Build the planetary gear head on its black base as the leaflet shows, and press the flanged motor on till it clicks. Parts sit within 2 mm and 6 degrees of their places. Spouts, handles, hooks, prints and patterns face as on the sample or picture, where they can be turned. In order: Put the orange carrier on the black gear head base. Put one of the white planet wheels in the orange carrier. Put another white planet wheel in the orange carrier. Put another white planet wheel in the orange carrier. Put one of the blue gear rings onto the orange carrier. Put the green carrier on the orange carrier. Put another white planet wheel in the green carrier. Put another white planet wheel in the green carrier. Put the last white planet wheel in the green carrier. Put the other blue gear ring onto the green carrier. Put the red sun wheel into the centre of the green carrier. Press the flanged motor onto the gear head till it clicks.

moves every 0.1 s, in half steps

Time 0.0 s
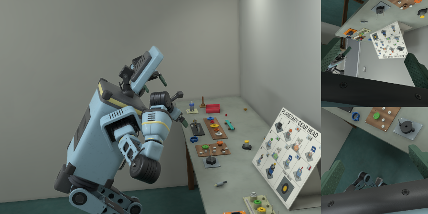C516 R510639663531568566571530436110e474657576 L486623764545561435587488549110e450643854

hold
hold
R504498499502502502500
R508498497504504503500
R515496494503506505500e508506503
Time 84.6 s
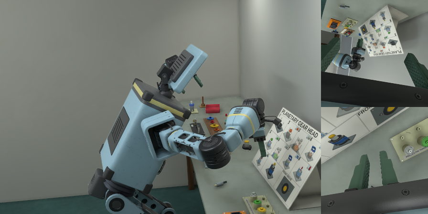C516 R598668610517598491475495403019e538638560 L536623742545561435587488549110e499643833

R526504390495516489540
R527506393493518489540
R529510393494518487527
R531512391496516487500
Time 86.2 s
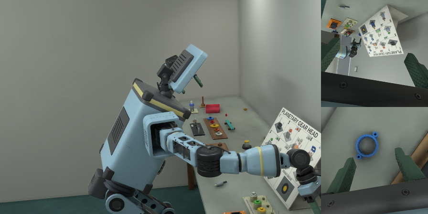C516 R631693529535587465431499427067e536645558 L536623742545561435587488549110e499643833

R526530500499506496500
R516518502
R508508501
R504502501500500498500
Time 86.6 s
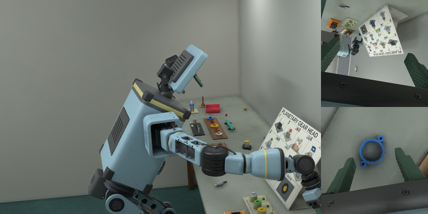C516 R635698529536586464429500429067e540646561 L536623742545561435587488549110e500643833

hold
R500500502
hold
R504504499
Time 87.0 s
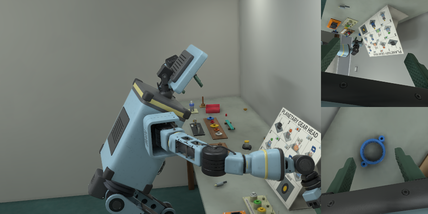C516 R635698529537586464429500429067e539646561 L536623742545561435587488549110e500643833

R509508495500502500500
R517518492500504500500
R522528489
R517536492500502500500
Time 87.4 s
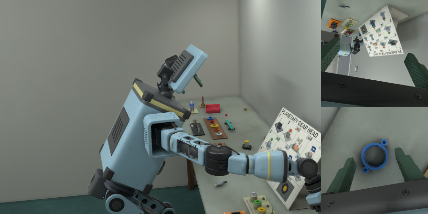C516 R639701527536586463428500430067e544647563 L536623742545561435587488549110e500643833

R509536495500504500500
R503528496
R500518500
R500508500
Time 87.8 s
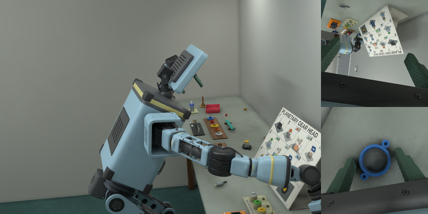C516 R640707527535586463427500432067e546650565 L536623742545561435587488549110e500643833

hold
hold
R498500500500500500460
R498500500500500500460
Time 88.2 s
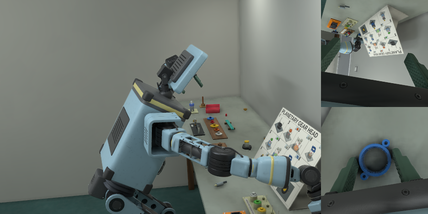C516 R640708527535586463427500432052e546650565 L536623742545561435587488549110e500643833

R500500500500500500460
R500500500500500500490
R500500500500500500490
R500500500500500500490
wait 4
R496488499500496500500
R488476500500492500500
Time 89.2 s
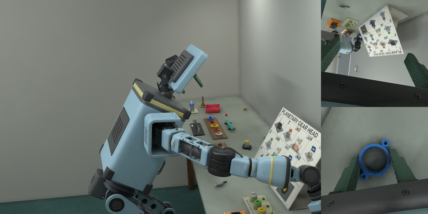C516 R640707527536586463428500431051e546649565 L536623742545561435587488549110e500643833

R467462501500484500500
R451454503500474500500
R438448507500466500500
R433446517500462500500
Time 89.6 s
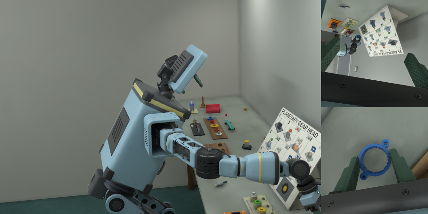C516 R630698527542586469441500419051e531646556 L536623742545561435587488549110e500643833

R432446525500462500500
R431446531500462502500
R434450537500460502500
R435454543502460500500
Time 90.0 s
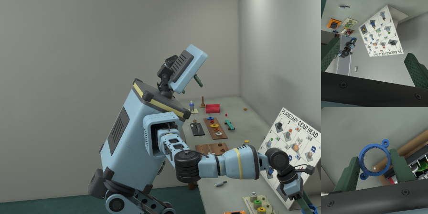C516 R616686534548586482466499406051e513645550 L536623742545561435587488549110e500643833

R438456550502462500500
R440458554500462500500e440508494
R443462559500460502500e446510496
R445466563502460502500e458512498
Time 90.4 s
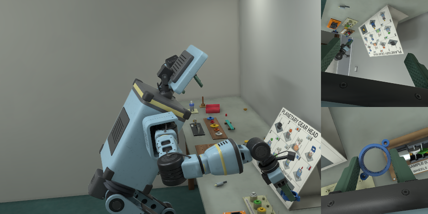C516 R603678545552586496494499400051e499646549 L536623742545561435587488549110e500643833

R448468565502462502500
R450472568500462500500
R452474572500460500500
R453474574502460502500
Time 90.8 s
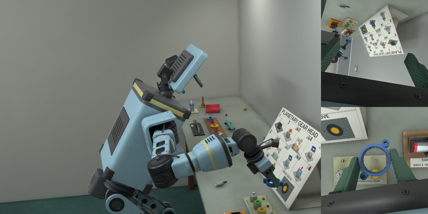C516 R592671560550586511523499403051e491647549 L536623742545561435587488549110e500643833

R455476576502460502500e486510500
R459480577502462500500
R461482579502462500500
R460484581500460502500
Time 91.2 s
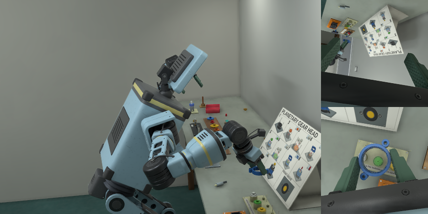C516 R583667576545586525549500413051e488648549 L536623742545561435587488549110e499643833

R462486582500460502500e508504499
R464488582502462502500e514506500
R466490582502462500500e516502498
R466492582500462500500e520498499
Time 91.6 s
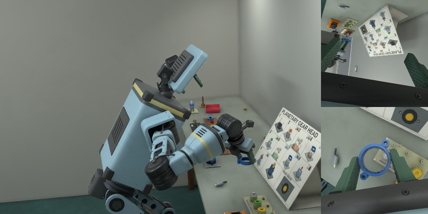C516 R576664592537586536570500428051e491649549 L536623742545561435587488549110e500643833

R466494584500462500500e529496498
R468494584502462502500e535494499
R470496585502460502500e540492500
R472500585502460500500e546490500
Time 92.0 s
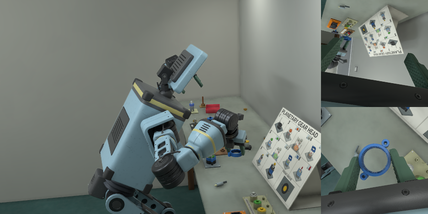C516 R568663612523586545589500454051e498648549 L536623742545561435587488549110e500643833

R472502585502462500500
R472502585502462500500
R474502585500462500500
R474506585500462500500
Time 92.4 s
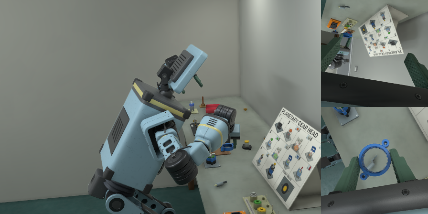C516 R563663628511586550598500478051e510644550 L536623742545561435587488549110e500643833

R476508585502462500500
R476510585502462502500
R478512586500462500500
R478516584500462500500
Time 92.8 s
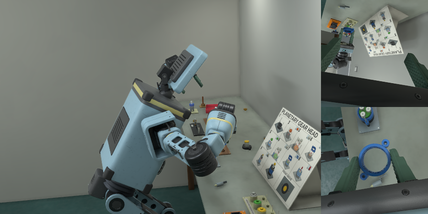C516 R558665649494586550599501510051e529640556 L536623742545561435587488549110e500643833

R478520582502462500500e590482549 Le500498500
R480522582502462500500
R482524582502462500500
R483532580502462500500
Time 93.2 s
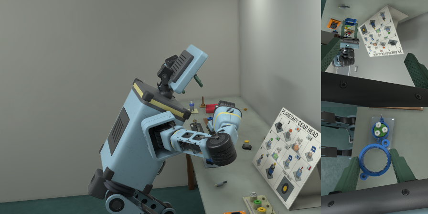C516 R554669665482586547594501535051e549638568 L536623742545561435587488549110e499643833

R483540576502462500500
R484546570502464500500
R490554559500466500500e558516573
R492558543500468500500e543522556
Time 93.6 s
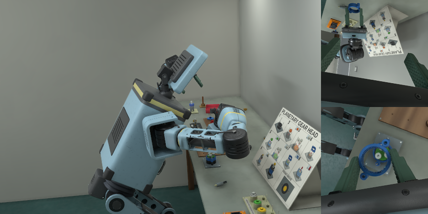C516 R551680683467586540578501562051e565641585 L536623742545561435587488549110e499643833

R495548523502476498500e523524536
R499532510502486498500e510514516
R500516502500494500500e503506505
hold
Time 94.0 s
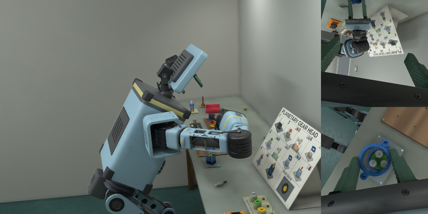C516 R551688686463586536570501572051e569644590 L536623742545561435587488549110e499642833

hold
hold
hold
R502502500
R504506503500498500500
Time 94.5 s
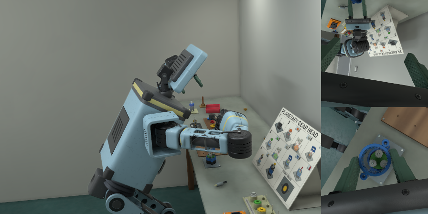C516 R551688686463586535570501572051e569644590 L536623742545561435587488549110e499642833

R505508505
R503510505
R502510502
R500510500
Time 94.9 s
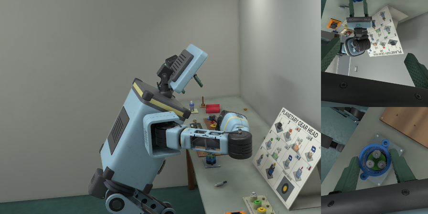C516 R551690687462586535569501572051e569645591 L536623742545561435587488549110e499642833

R500512500
R500512500
R500512498
R502512498
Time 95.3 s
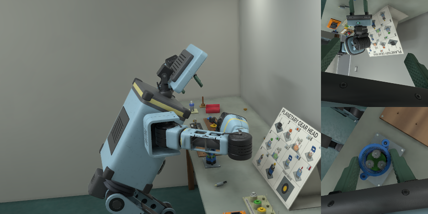C516 R551693687462586535569501572051e569647591 L536623742545561435587488549110e499642833

R502510500
R502510500
R502510500
R500512498
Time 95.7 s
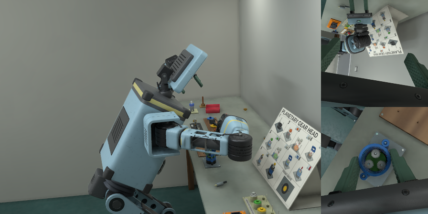C516 R551695687462586535569501573051e569648591 L536623742545561435587488549110e499642833

R500512498
R502510500
R502510500
R500510500
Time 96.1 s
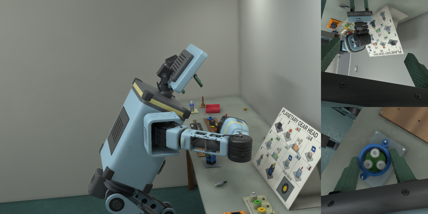C516 R551697687462586535569501573051e569649591 L536623742545561435587488549110e499642833

R500508498
hold
hold
R500500500500500500510
R500500500500500500508
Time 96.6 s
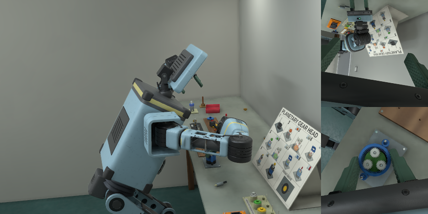C516 R551698687462586535569501572052e569650591 L536623742545561435587488549110e499642833

hold
R500500500
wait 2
R500492500 L501506504502502500500
R500482500 L505512511504504499500
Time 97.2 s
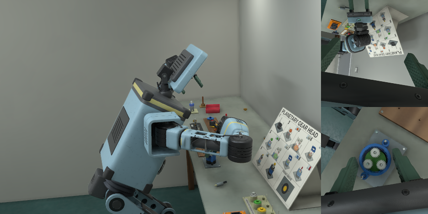C516 R551698687462586535569501572059e569649591 L536623742545561435587488548110e499643833

R502470498500504500500 L509522523510506499500
R506458497500510500500 L511534534514508500500
R518446488498518500500 L518546545520514499500
R533442478498526500500e480466469 L522556558525516497500
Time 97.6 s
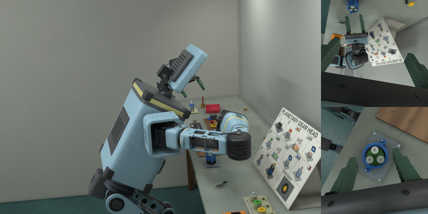C516 R554687685466586538576501565059e568645589 L540632751540569439590481539110e495647835

R551446465498534502500e468466453 L526566570529518498500
R567456457498536502500 L529570579531520498500
R576466450498538502500 L533570583533522497500
R578476446496538499500 L536570586533522497500
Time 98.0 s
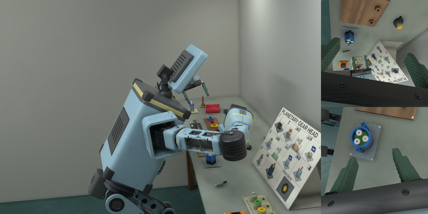C516 R568678675477586545591503542059e560640578 L547647768533580451594473519110e487653836

R580484447496538499500 L536566588533520497500
R580490447498536500500 L538564590533520497500
R576498450498534500500 L540562592533520497500
R567504455498530500500 L541560593533520497460
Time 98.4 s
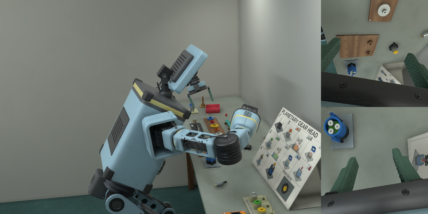C516 R585676664489587548599503517059e554640572 L555660788529589466595468498110e484656837

R553508465498524500500 L543556593533520497460
R542510474498520500500e491496493 L545554593533522497460
R527510484498514500500 L547552594531520496460
R514510490498508500500 L547550595531520496460
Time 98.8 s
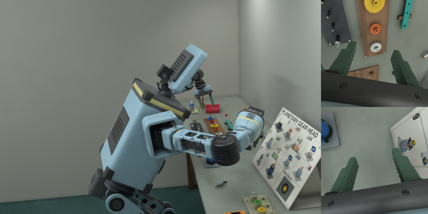C516 R592678658495588548600503504059e551640569 L564672808527595482592469476053e485658836

L549546596533520497467
L553542596533520497500
L555540595533520495500
L557540595533520495500
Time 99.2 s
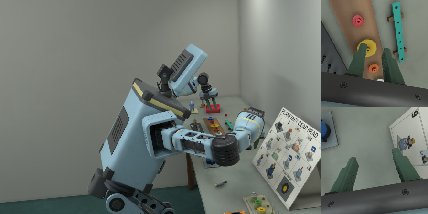C516 R592679658496588548600503503059e551641569 L575682828528596501586476456027e489660835

L559536595533522495500
L561532595533522495500
L564530594533520495500
L566530590533520495500
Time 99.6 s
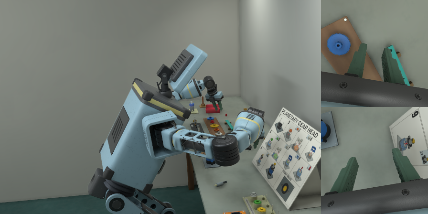C516 R592679658496588548600503503059e551641569 L588689849531593518578486438027e496662832

L563526584531520494500
L556522575527518496500
L546516559523514495500
L538514544519512495500
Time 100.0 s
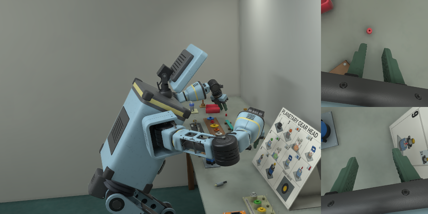C516 R592679658496588548600503503059e551641569 L598695863536588531569497428027e504662829

L526508528515508496500
L516504514508504497500
L507502505
hold
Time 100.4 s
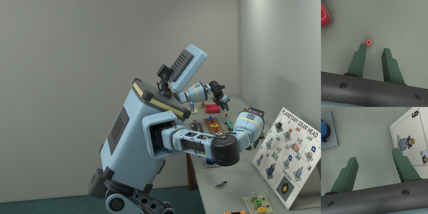C516 R592679658496588548600503503059e551641569 L601696866538586534567500426027e506663827

hold
hold
L503502505
L505508511
L508518517
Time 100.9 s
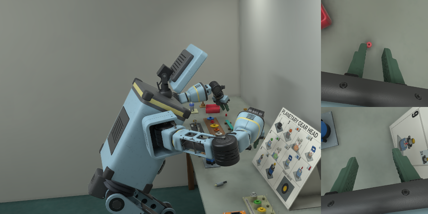C516 R592679658496588548600503503059e551641569 L601697868538586534567500426027e507663827

L509526523
L509532521
L506534515
L503528508
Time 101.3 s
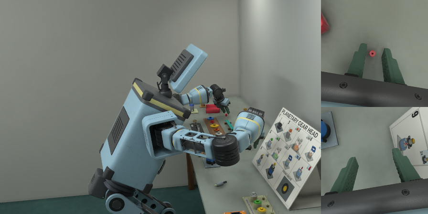C516 R592679658496588548600503503059e551641569 L603704872538586534567500426027e510664825

L501520504502500500500
L500510500
hold
hold
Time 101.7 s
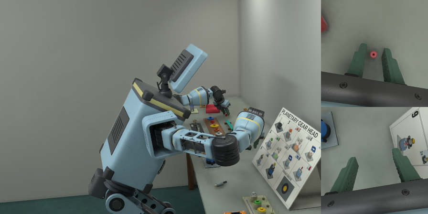C516 R592679658496588548600503503059e551641569 L603706872538586535567500426027e510665825

L500500500500500500473
hold
hold
hold
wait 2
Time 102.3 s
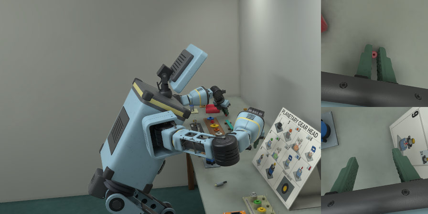C516 R592679658496588548600503503059e551641569 L603706872538586535567500426010e510665825

L500492500
L500482500
L500466498500504500500
L499456492500506500500
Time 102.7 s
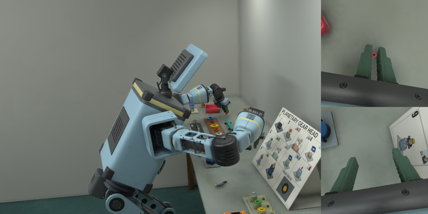C516 R592679658496588548600503503059e551641569 L603701872539586534566500425010e510664825

L492448469500512500500
L484448443500520500500
R500500500 L477454420498524500500e447492529
L473462403498526500500
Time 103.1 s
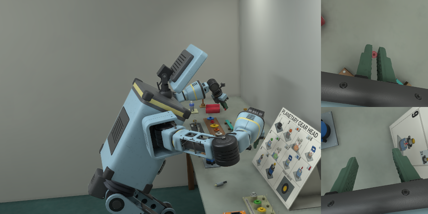C516 R592679658496588548600503503059e551641569 L599690858543585528554500416010e503662830

L472472395498528502500
L473478393498530502500
L471482391500530502500
L471484389500530500500
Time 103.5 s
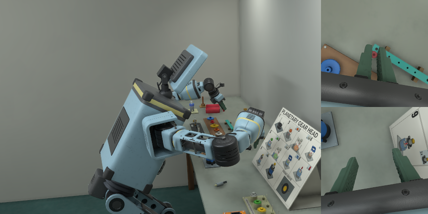C516 R592679658496588548600503503059e551641569 L593685835548586519535501406010e494661833

L471486389498528500500
L471488391498528502500
L471490389498530502500
L471492389498530502500
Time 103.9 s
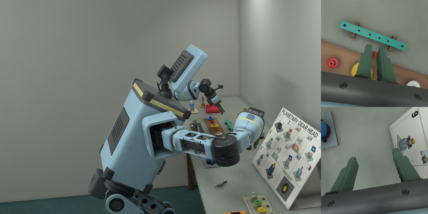C516 R592679658496588548600503503059e551641569 L587682812551586508515501401010e491661834

L471492389498528500500
L471494389500528500500
L469496389500530502500e521502493
L471496389498530502500
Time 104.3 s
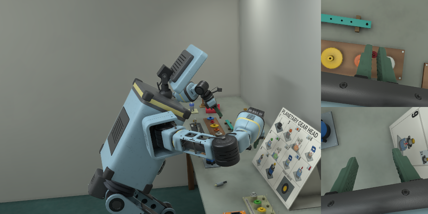C516 R592679658496588548600503503059e551641569 L581681791551586499496501400010e494662833

L471494391498528500500
L471496391500528500500
L471498389500530500500
L471500389500530500500
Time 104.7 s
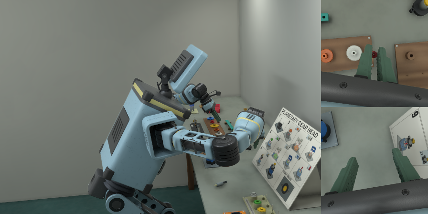C516 R592679658496588548600503503059e551641569 L574680764550586486472501404010e503665829

L471500391498528500500
L473500391498528502500
L473502391500528502500
L471502391500528500500
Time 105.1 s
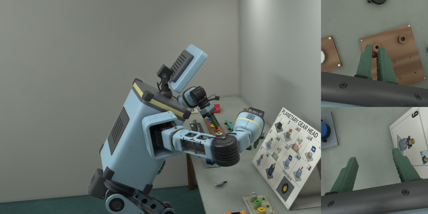C516 R592679658496588548600503503059e551641569 L568681741545586476453501412010e516668820

L471504391500528500500
L471504391500528500500
L471506391498530500500
L471508391498530500500
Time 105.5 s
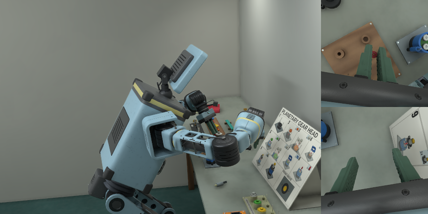C516 R592679658496588548600503503059e551641569 L561682717539586467435501424010e530670806

L473510391500528500500
L473512393500528500500
L473514401498526500500
L476516414498522500500
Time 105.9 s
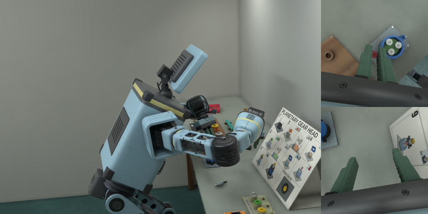C516 R592679658496588548600503503059e551641569 L555685695532586460421501439010e541671789

L481518433500518500500
L485520449500514500500
L492520469500510500500
L496516485498506500500
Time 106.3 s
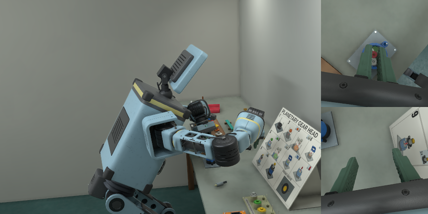C516 R592679658496588548600503503059e551641569 L553689685528586457416501446010e544673780

L499508496
hold
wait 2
L498504502
L496506501
